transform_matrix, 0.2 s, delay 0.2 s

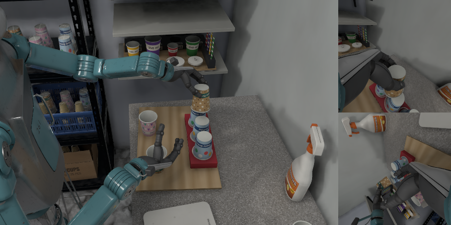R 488 -122 1136, 60 68 42, 58 0 -82, 88, tips 15 -5 125, 21 98 126, 4 98 126. L 665 43 1150, 53 -60 -60, -69 -72 11, 47, tips 15 -15 124, 21 -76 125, 4 -78 125. Base. Camera 263 -729 1812, 25 70 -67, 94 -33 1
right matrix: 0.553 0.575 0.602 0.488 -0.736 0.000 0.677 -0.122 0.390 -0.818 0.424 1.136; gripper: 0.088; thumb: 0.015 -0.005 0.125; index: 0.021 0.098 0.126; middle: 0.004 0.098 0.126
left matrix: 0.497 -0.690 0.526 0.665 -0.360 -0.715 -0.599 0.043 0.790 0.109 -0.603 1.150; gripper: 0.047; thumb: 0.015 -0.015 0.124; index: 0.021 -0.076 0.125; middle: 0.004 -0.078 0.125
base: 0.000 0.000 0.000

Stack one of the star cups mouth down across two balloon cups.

right matrix: 0.554 0.576 0.602 0.488 -0.736 0.000 0.677 -0.122 0.390 -0.818 0.423 1.136; middle: 0.004 0.099 0.126
left matrix: 0.476 -0.701 0.531 0.669 -0.471 -0.713 -0.519 0.042 0.742 -0.003 -0.670 1.122; gripper: 0.044; thumb: 0.015 -0.017 0.124; index: 0.021 -0.077 0.125; middle: 0.004 -0.076 0.125
